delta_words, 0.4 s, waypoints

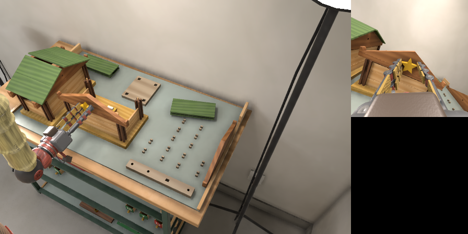R -333 840 721, 45 0 89, 79 -47 -39, 46. Base. Camera 1025, 0 77 63, 100 0 0

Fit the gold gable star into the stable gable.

R right 2 down 1 away 3 tipaway 2 tipleft 5 close 9 B500500500
